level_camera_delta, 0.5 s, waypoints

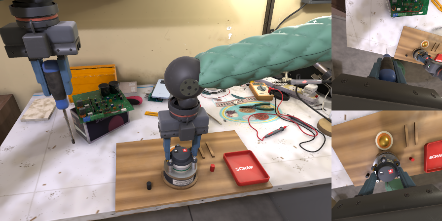R 42 407 413, 0 100 0, 99 0 17, 60. L -212 210 389, 0 100 -1, 98 1 18, 29. Camera 1261, 0 56 83, 100 -1 0

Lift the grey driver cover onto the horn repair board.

R500501500501500500477 L500500500500500500471
